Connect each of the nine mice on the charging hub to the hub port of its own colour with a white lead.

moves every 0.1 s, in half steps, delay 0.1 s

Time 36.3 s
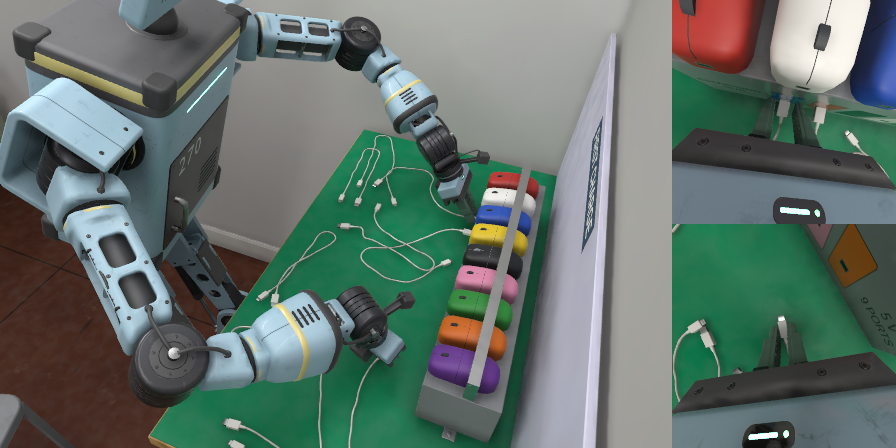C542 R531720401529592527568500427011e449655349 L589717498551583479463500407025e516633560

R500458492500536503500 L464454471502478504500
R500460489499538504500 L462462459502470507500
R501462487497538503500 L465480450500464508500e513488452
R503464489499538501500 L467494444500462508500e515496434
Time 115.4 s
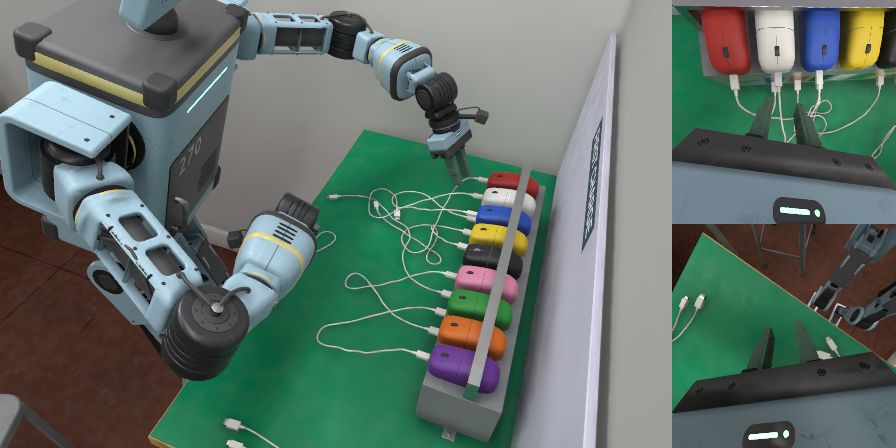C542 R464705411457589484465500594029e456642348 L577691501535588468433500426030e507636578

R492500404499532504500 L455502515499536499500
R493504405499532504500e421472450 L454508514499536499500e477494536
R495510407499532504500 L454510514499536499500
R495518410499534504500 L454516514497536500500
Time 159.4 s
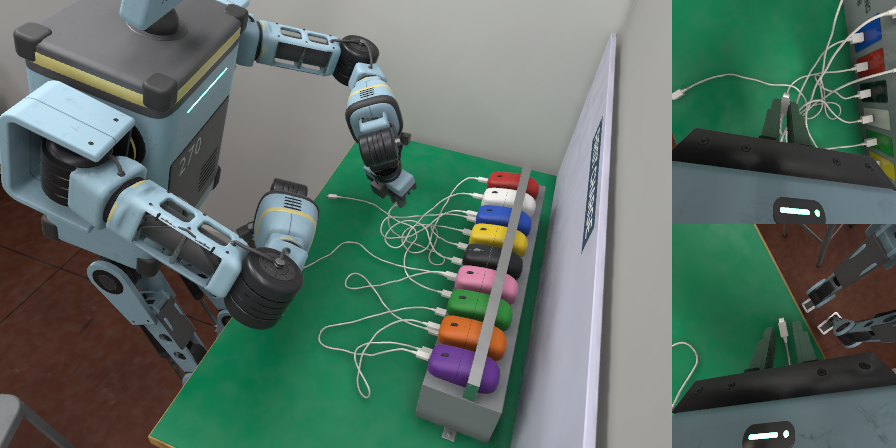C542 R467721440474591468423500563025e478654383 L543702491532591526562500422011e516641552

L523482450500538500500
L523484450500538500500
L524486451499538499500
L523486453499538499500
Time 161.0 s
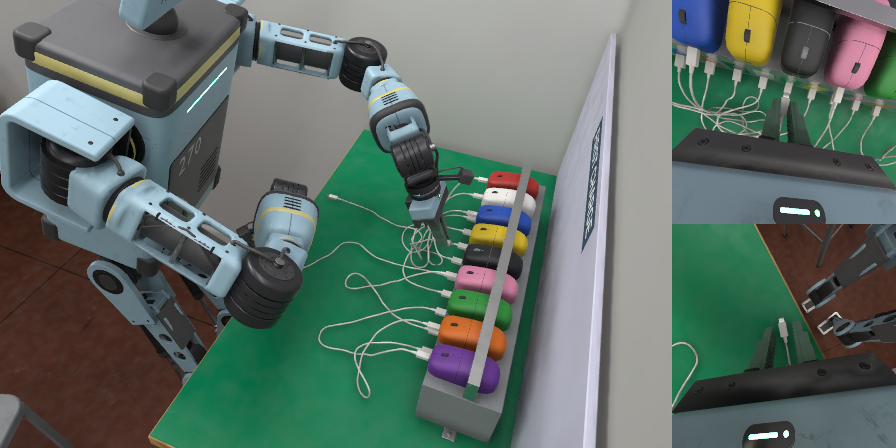C542 R467721440474591468423500563025e478654383 L564698452540590484462500407011e519637533

L508512494500500500500
hold
hold
hold
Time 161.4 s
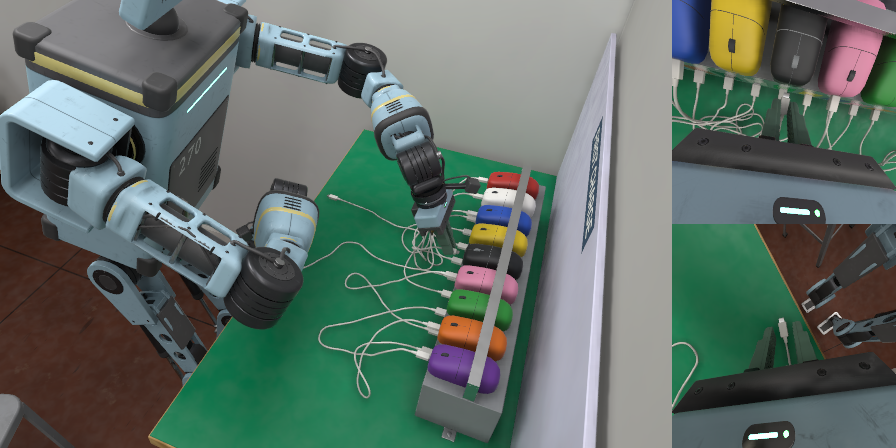C542 R467721440474591468423500563025e478654383 L565700451540590484462500407011e519638531

R501508499500502500497 L504500498
R503516497 L508500497
R503520497500502500500 L510502495
R503520500500502500500 L510502495
R501516499 L510500495
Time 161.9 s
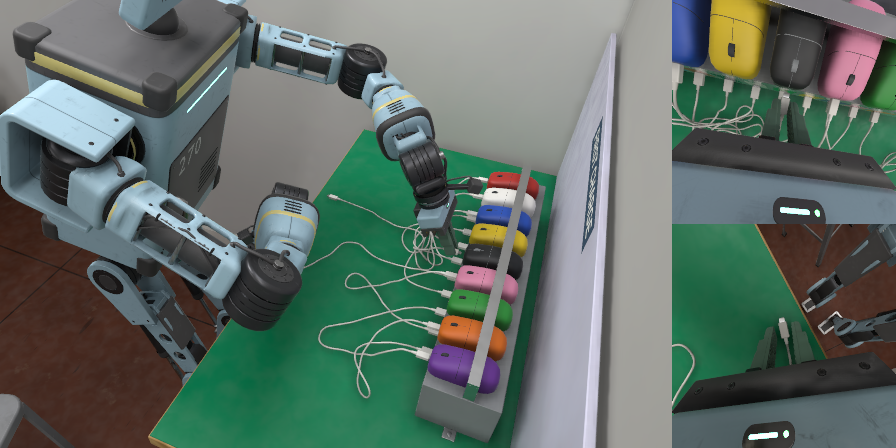C542 R467725440474591469424500564022e477656383 L567700450539590484462500407011e518638530

R500510500 L513498495
R500506500 L514500494e501492487
R500504500500500500478 L515500495
L518500492
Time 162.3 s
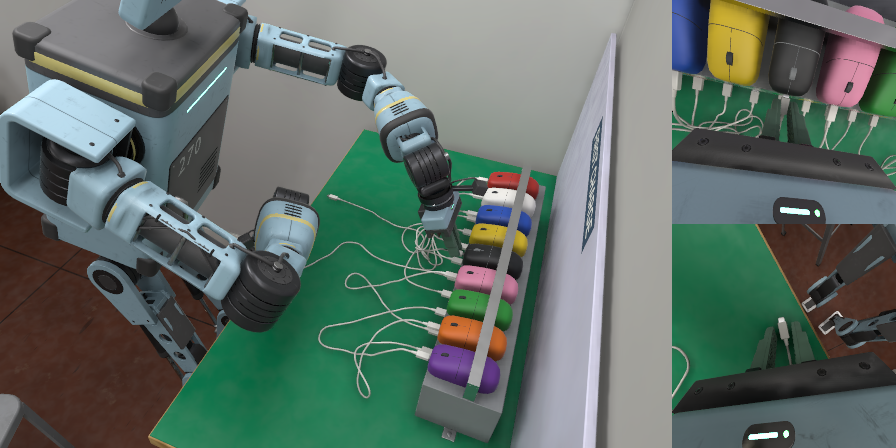C542 R467726440474591468424500565022e477656383 L569700449539591484462500407011e518637527

L521500492
L525500491
L529500489
L529500489497500494500
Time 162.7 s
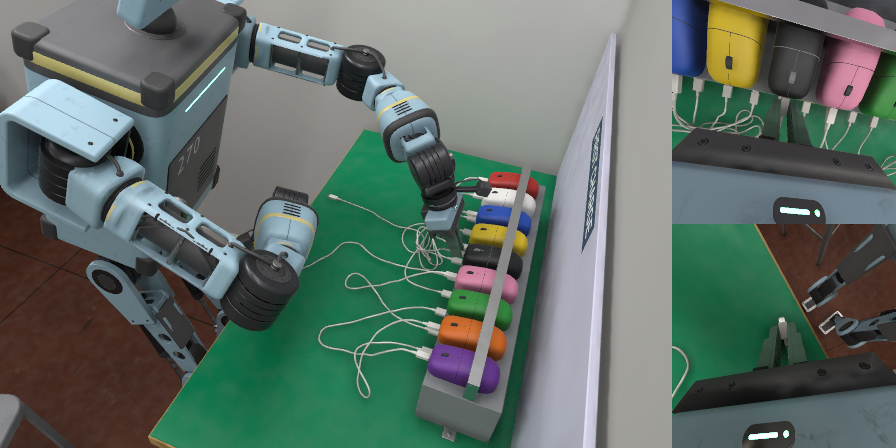C542 R467726440474591468424501565011e477656384 L570700449537592485462500407011e518637525

L527500489
L513500495
L500500500
L499500501
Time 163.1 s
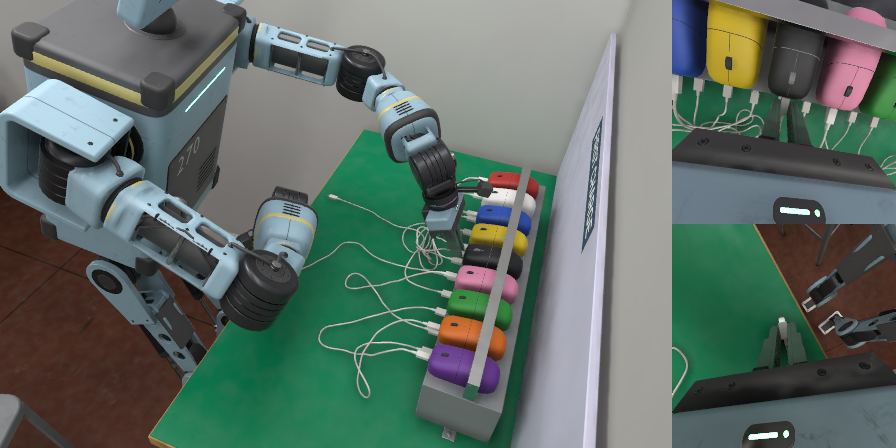C542 R467726440473591469424500565011e477657383 L570700449538591485462500407011e519637527

L497500500
hold
hold
R501492499500506500500 L497500500500500500516
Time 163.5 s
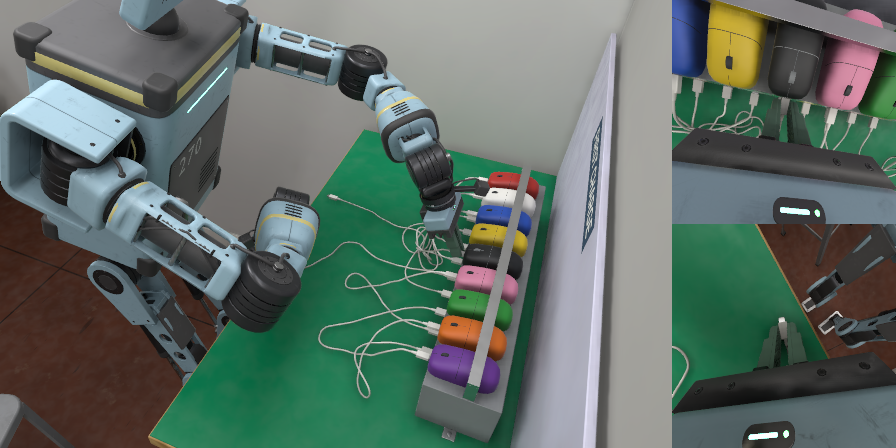C542 R467726440473591469424500565011e477656383 L570700449539590484462500407011e519637528

R504480498500510500500 L497498500500500500515
R507472498500520500500 L493488504500502500500
R510472498500530500500 L489476506500506500500
R511474500500536500500 L483474509501518501500
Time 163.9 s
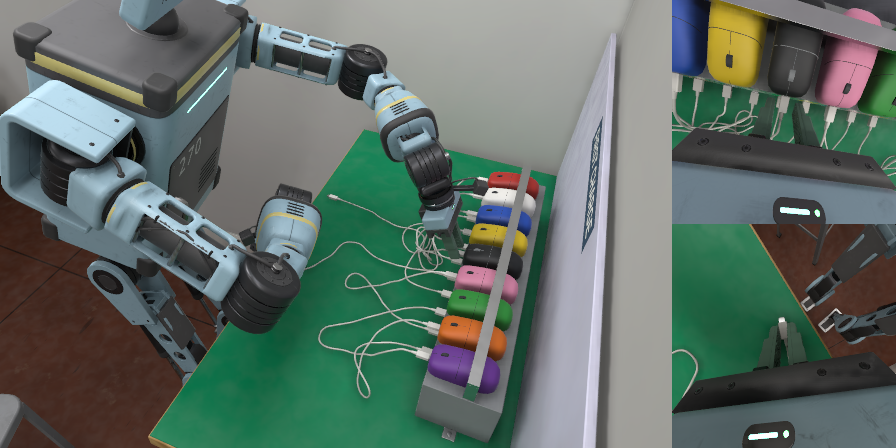C542 R468722440470591472431500573011e476655380 L568698449539590483461500408026e519636530

R513478498500538500500 L480478509501530501500
R513482498500538500500 L481484512500536500500
R511484500500538500500 L480490509500538500500e502488538
R513486501500538500500 L480492509501540501500
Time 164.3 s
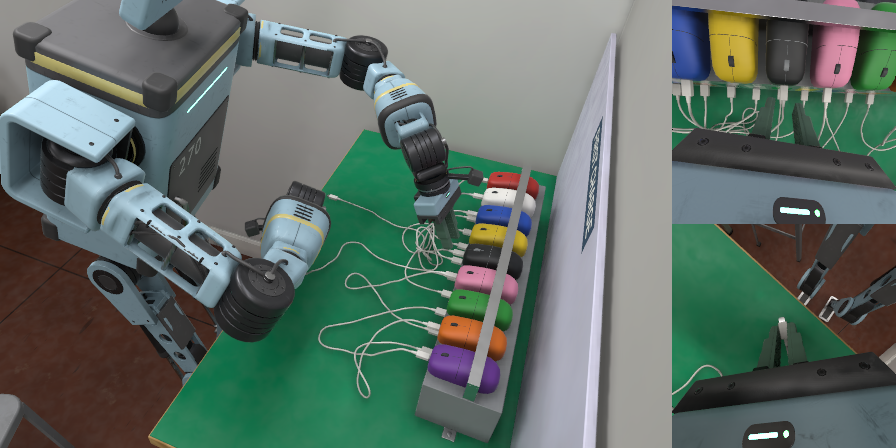C542 R471718440464591481454500589011e474654376 L564694451535590475442500419026e519634538

R513486498500538500500 L481492512501540501500
R514486497500538500500 L482492513499538501500
R516486498500538500500 L479496513499538501500
R517488500501538501500e490492479 L476498516501538501500
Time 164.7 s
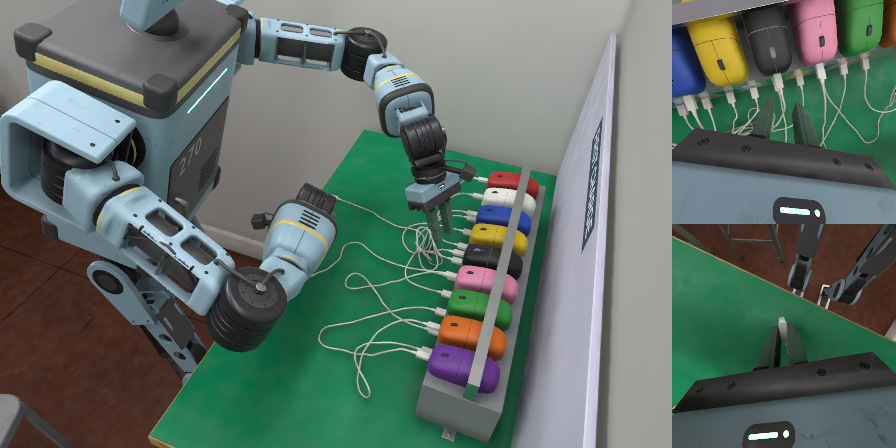C542 R474715439460591492481500598011e472654371 L560692454526590466421500439026e519633545

R518488498500538503500 L476496519501538501500
R520486497500538500500 L475496521501540501500
R518486498500538500500 L474500522500540500500
R520486499500538500500 L474500525500538500500
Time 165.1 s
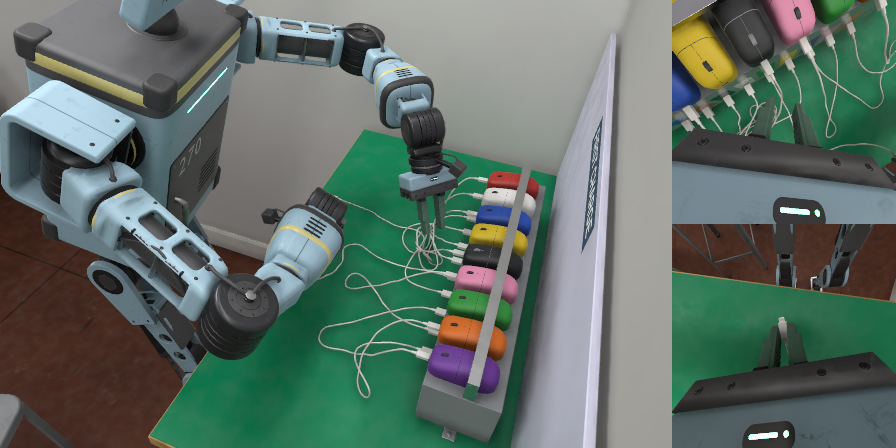C542 R478712439459591504510500599011e469652366 L555691458515591461407500464026e518634552

R521488498500538500500 L472500526501538501500
R523488497500538500500 L472500526501540501500e494496527
R524488495500538500500 L471502528500540500500
R525488496500538500500 L470504532500538500500
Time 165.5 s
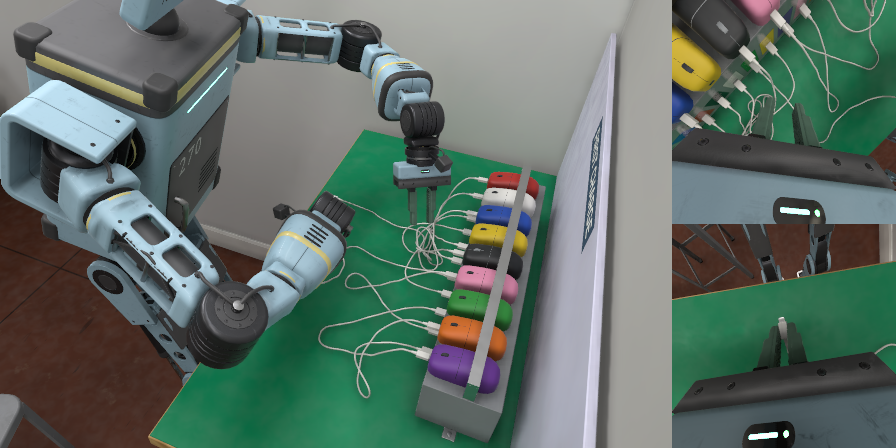C542 R482709439462591516538500593011e466652362 L549691464503591458400500493026e516634558

R525488496500538500500 L468506533501538501500
R524488498500538500500 L468504533501540501500
R524488495500538500500 L468506536500540500500
R527490495500538500500e488490483 L467508538500538500500
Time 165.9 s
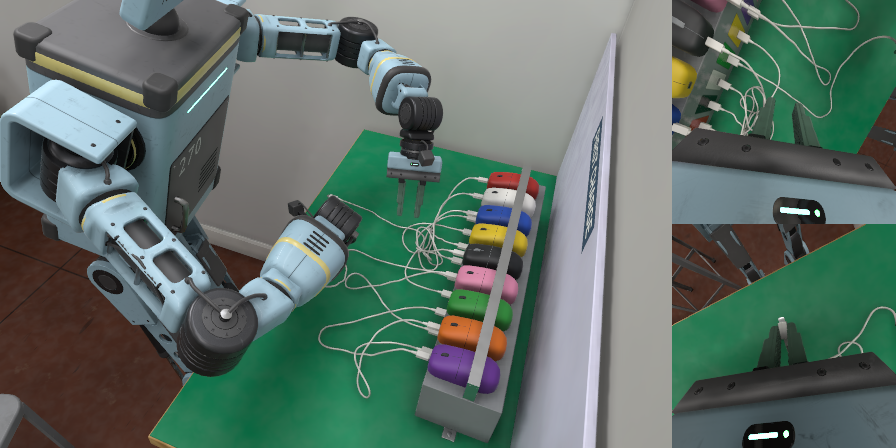C542 R488706438468591526562500578011e463651359 L542692471491591459402500521026e514635564

R528488496500538500500 L467508538501538501500
R527488495500538500500 L469508539501538501500
R528490494500538500500 L467510541500540500500
R528490494500538500500 L467510543501540499500e491496524
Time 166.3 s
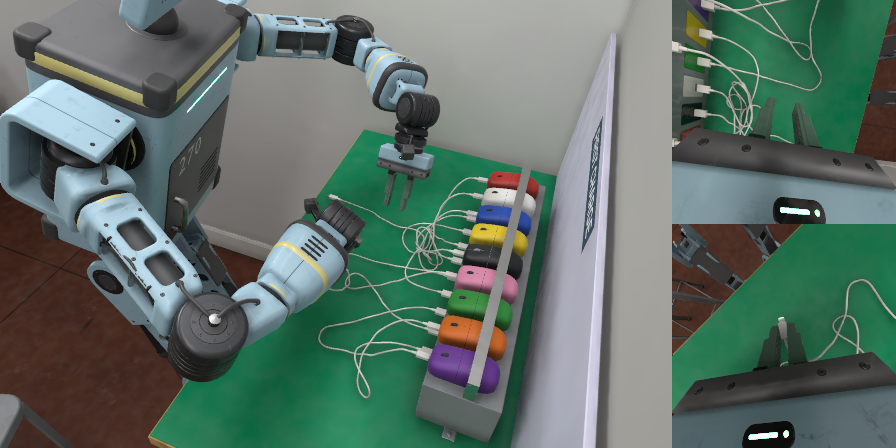C542 R493704437476591534582500557011e461650356 L535694479480591463412500548026e512636569

R530490495500538500500 L467512543503538500500
R530490495501538499500 L467512543501538501500
R531490493501538499500 L466514545501538501500
R531490493500538500500 L467514546500538500500
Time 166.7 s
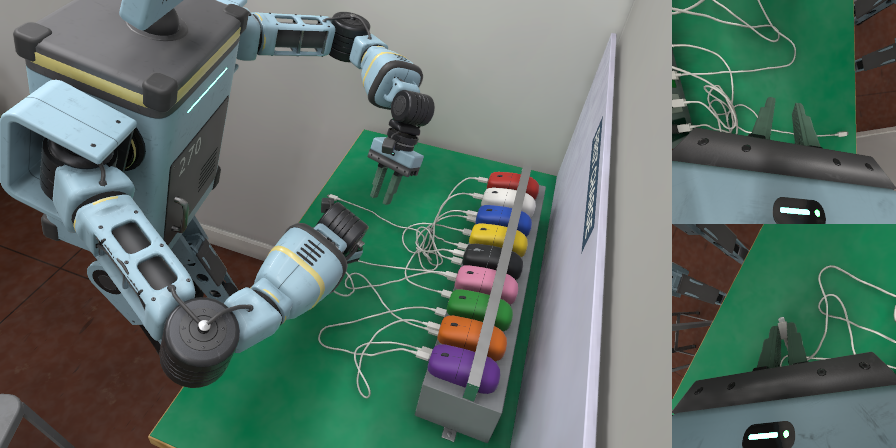C542 R500701436487591540595500532011e459649354 L528696489471591471430500571026e510636573

R531492493500538500500 L469516545500540500500
R529492492500538500500 L469516545500540500500
R529492492500538500500e496492493 L469518545501538501500
R531490493500538500500e497490494 L470518546501538501500
